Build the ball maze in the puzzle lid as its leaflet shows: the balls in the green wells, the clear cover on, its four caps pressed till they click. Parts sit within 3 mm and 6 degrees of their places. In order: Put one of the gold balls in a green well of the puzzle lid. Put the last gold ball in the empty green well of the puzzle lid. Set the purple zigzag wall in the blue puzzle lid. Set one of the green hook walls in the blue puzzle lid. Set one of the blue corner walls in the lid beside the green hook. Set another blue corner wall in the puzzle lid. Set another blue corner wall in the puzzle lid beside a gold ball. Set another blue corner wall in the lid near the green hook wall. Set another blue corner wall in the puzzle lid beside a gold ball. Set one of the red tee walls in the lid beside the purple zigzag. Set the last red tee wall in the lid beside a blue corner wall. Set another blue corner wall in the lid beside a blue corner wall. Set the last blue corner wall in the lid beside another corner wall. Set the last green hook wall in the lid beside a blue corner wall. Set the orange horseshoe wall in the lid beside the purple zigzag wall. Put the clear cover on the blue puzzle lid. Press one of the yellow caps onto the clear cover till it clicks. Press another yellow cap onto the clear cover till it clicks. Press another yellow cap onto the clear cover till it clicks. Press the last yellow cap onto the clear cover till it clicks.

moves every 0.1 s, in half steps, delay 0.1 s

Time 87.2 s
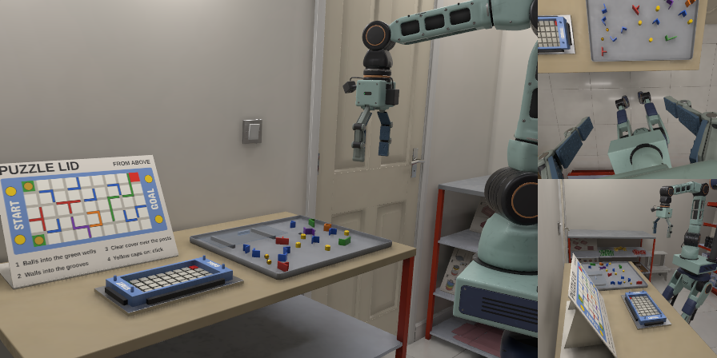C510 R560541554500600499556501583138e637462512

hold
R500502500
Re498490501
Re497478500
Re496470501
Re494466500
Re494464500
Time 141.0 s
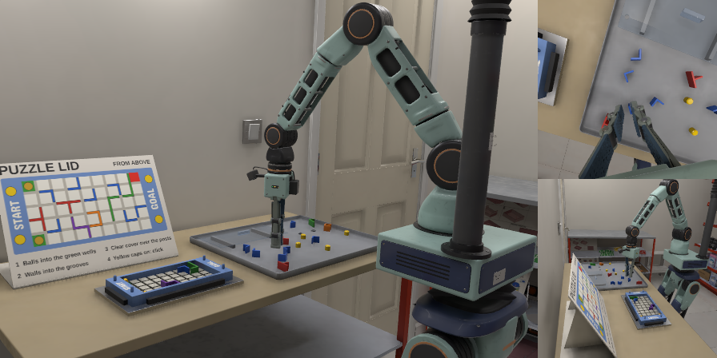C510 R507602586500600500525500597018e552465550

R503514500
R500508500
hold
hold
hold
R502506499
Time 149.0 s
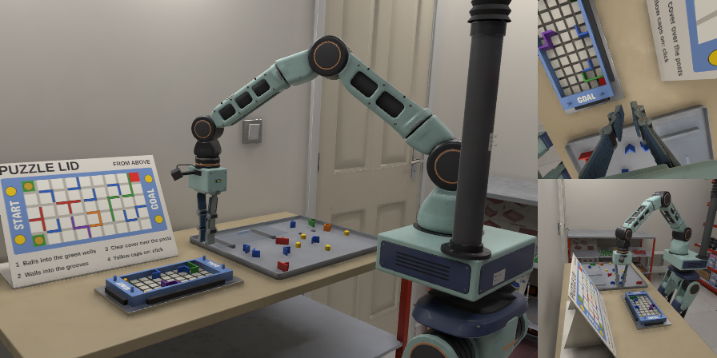C510 R463597580500600500437500577018e534483556

R577500616500502500500
R574500616500504497500
R575500617
R574500613500502500500
R574500613
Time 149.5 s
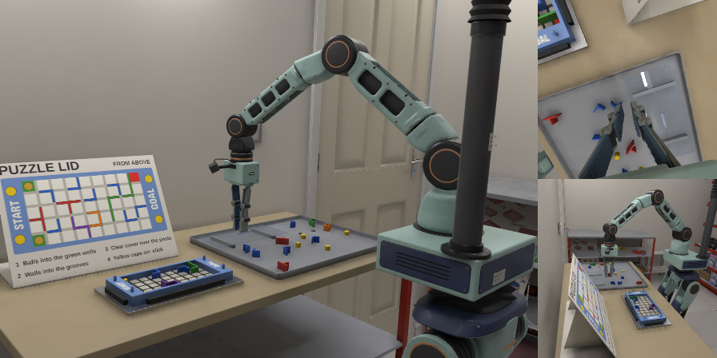C510 R483597612500600500439500579018e544482570

R574500613502504499500
R574502613
R574500616502504499500
R574500613
R573500614500502500500
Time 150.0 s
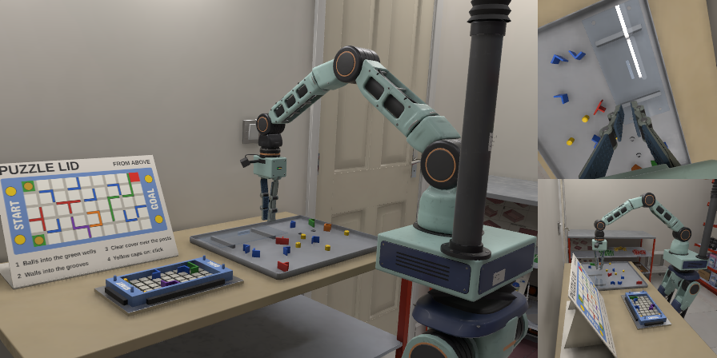C510 R503597643500600500441500581018e554487585

R568506605500502500500
R556512588
R543522566
R529528544
R514528522
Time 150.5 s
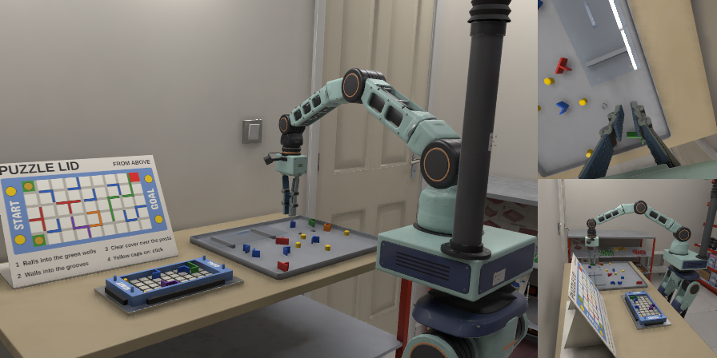C510 R520600669500600499442501581018e561500599

R504520507
R500512500
R500506500
hold
hold
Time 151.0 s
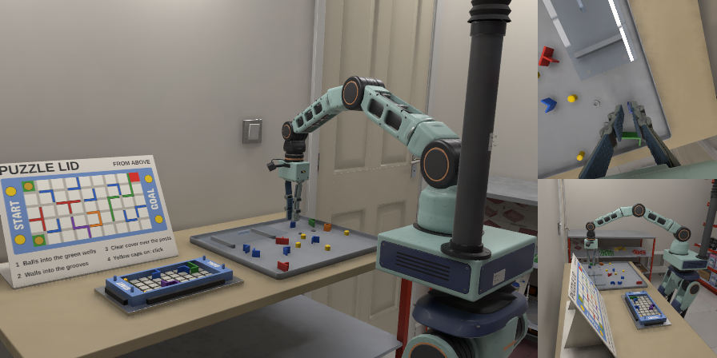C510 R522605672500600500442500581018e562504601

hold
R497506500500502500500
R496512501
R496516501
R497516500
R497514500
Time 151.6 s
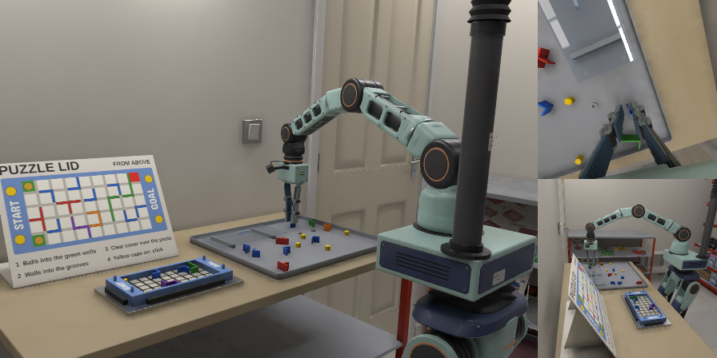C510 R521607672500600500443500582018e561505601

R500510500
R500506500
R500504500
hold
hold
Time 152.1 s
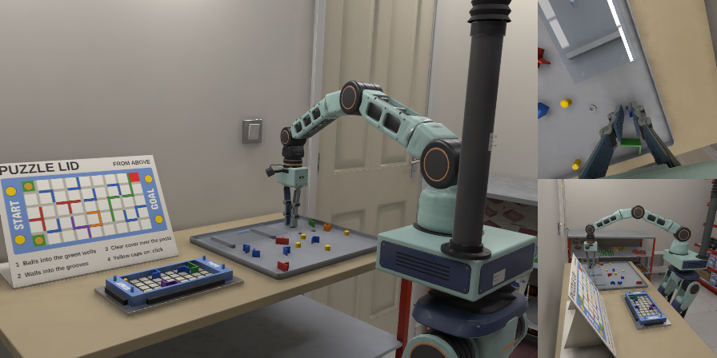C510 R521609672500600500443500582018e561507602

R500500500500500500482
hold
hold
hold
hold
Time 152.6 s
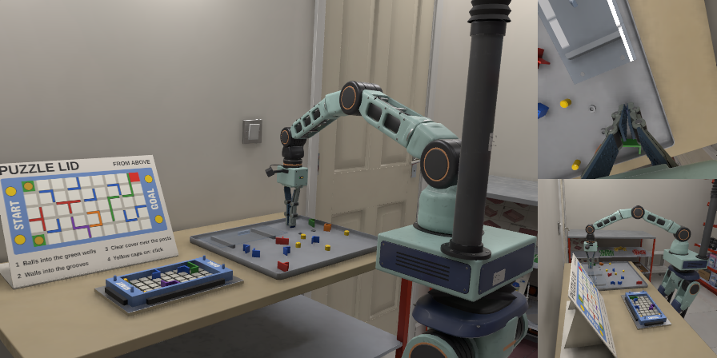C510 R521609672500600500443500582003e561507602

hold
hold
hold
R500478500
R499456496
R490442482500496500500
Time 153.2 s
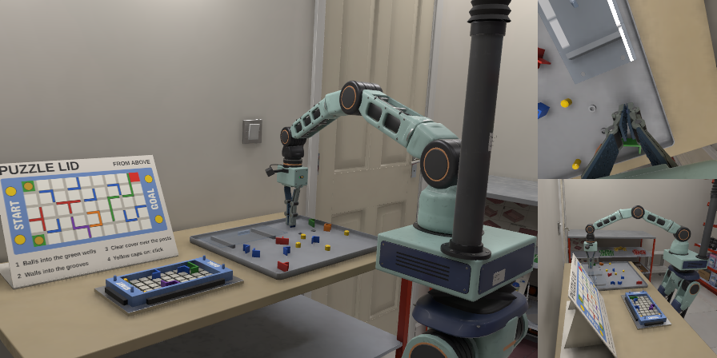C510 R521608672500600500443500582003e561506601

R479442466500490500500
R458456438500480500500
R444474412499470498500e477444451
R435490395499464498500
R430498389499462498500
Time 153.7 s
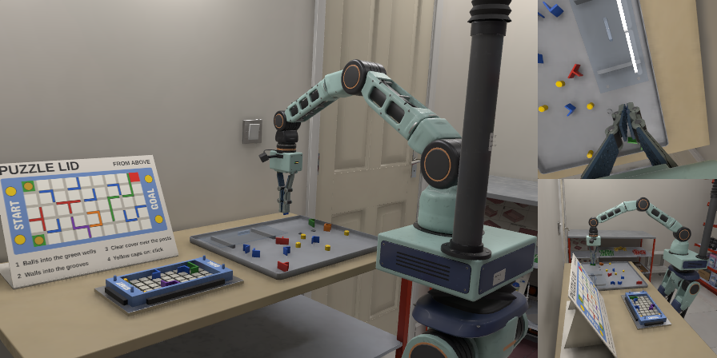C510 R513595659500600500431500573003e559492593

R429500385500460500500
R427500386498460501500
R427500386497460500500
R426500384497460500500
R425498383500460500500
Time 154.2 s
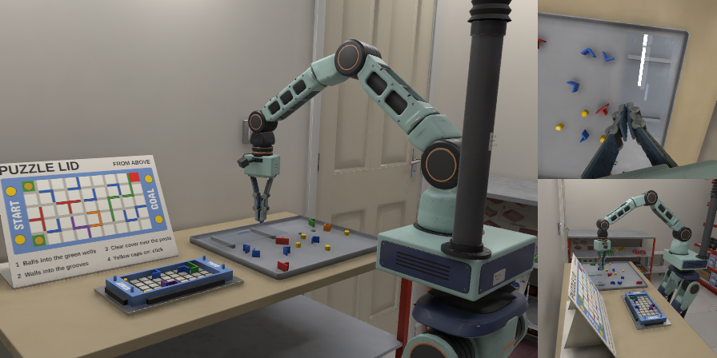C510 R493595628500600500409500542003e552483580

R428500383500460500500
R428500383498458501500
R429500388498460501500
R427500386500460500500
R428500383500460500500
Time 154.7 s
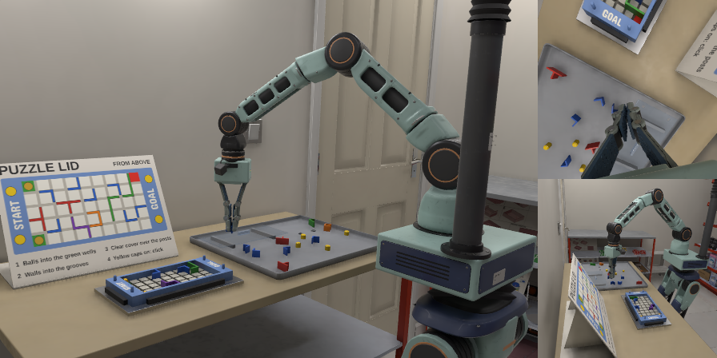C510 R474595596500600500400500505003e544481569

R426500384498460501500
R428502383498460501500e453524453
R429500388500460500500
R429500385500460500500
R426500384498460501500
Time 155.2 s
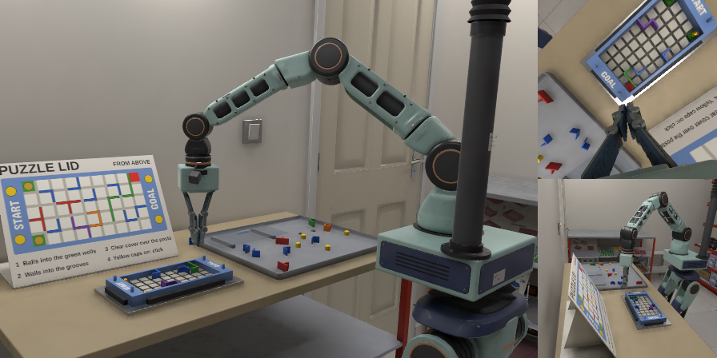C510 R454595565500600500405500467003e532487557

R429502388498460501500
R435504398500466503500
R444506409500472503500
R456512430501482502500
R469516451500490500500
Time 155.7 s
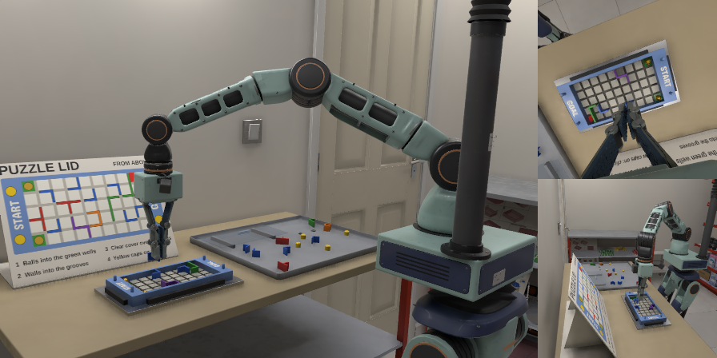C510 R436595536500600500422500438003e519500543

R482518473498496501500
R492516488
R497512497
R500508500
R500506500
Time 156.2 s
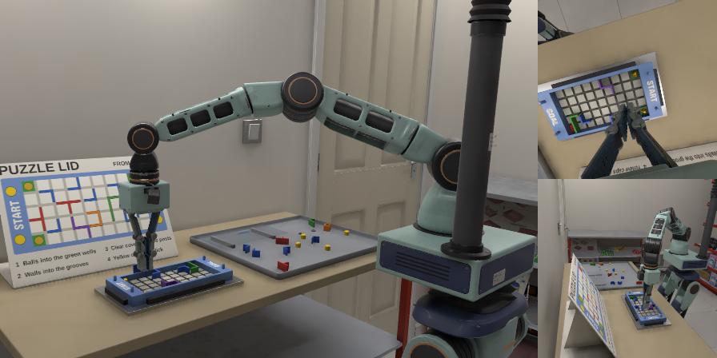C510 R431600528500600500425500434003e516507538

R500504500
hold
hold
hold
R501502502
R501506502
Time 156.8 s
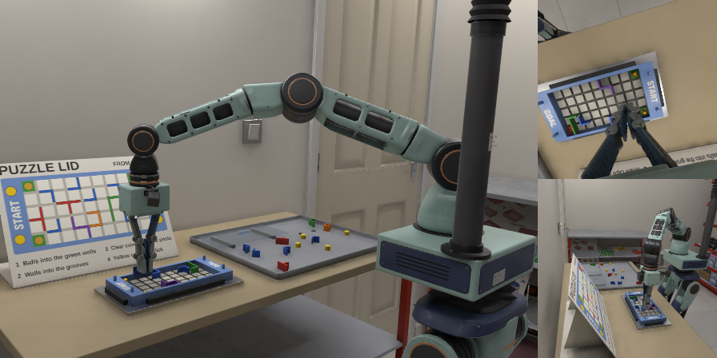C510 R431601528500600500425499434003e515507538

R501510502
R500512500502498499500
R500512500
R500512500
R500512500
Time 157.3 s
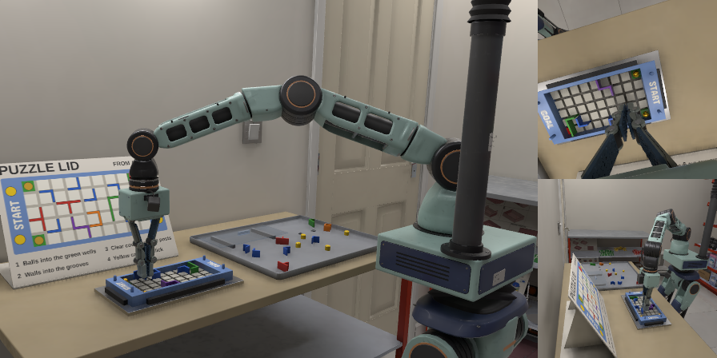C510 R432603529500600500425500434003e515508538

R500512500
R500512500
R500512500
R500510500
hold
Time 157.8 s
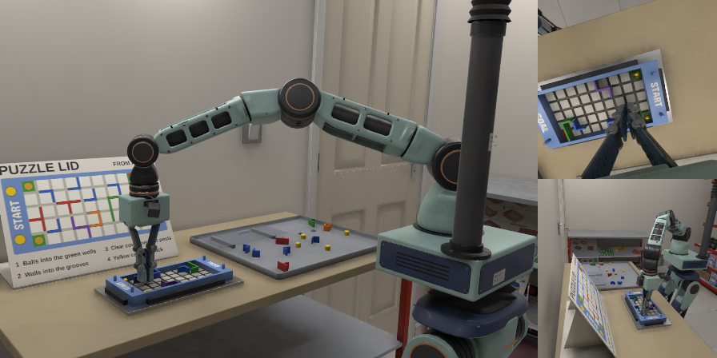C510 R432607529500600500425500434003e514510538

hold
R500500500500500500510
R500500500500500500505
hold
hold
